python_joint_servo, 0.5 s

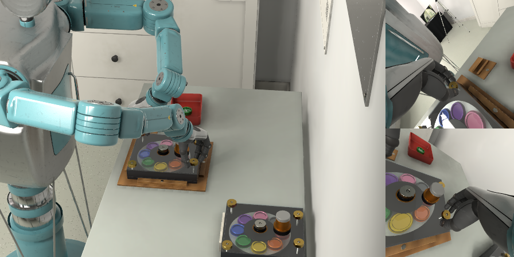R joints 109 28 -121 101 73 -29 34, 518 -50 60, -1 -1 -100, 62 78 -1, 28, tips 15 25 125, 24 68 125, 6 68 125. L joints 97 15 -105 95 119 -92 -119, 350 77 59, 0 1 -100, 96 -26 0, 16, tips 15 -32 124, 24 -62 125, 6 -63 124. Torso joints 271. Base. Camera 690 -1465 1150, -10 82 -57, 99 12 -1
right.servo_j([1.905, 0.490, -2.119, 1.763, 1.267, -0.509, 0.592])
right.gripper.move(0.028)
right.move_thumb(0.015, 0.025, 0.125)
right.move_index(0.024, 0.068, 0.125)
right.move_middle(0.006, 0.068, 0.125)
left.servo_j([1.692, 0.268, -1.838, 1.661, 2.083, -1.603, -2.072])
left.gripper.move(0.016)
left.move_thumb(0.015, -0.032, 0.124)
left.move_index(0.024, -0.062, 0.125)
left.move_middle(0.006, -0.063, 0.124)
torso.move(0.271)
base.move(0.000, 0.000, 0.000)

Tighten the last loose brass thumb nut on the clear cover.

right.servo_j([1.647, 0.499, -1.757, 1.464, 1.952, -0.823, -0.751])
right.gripper.move(0.019)
right.move_thumb(0.015, 0.032, 0.124)
right.move_index(0.024, 0.064, 0.125)
right.move_middle(0.006, 0.065, 0.125)
left.servo_j([1.750, 0.126, -1.902, 1.720, 1.941, -1.751, -2.465])
left.gripper.move(0.001)
left.move_thumb(0.015, -0.042, 0.121)
left.move_index(0.023, -0.058, 0.124)
left.move_middle(0.006, -0.058, 0.122)
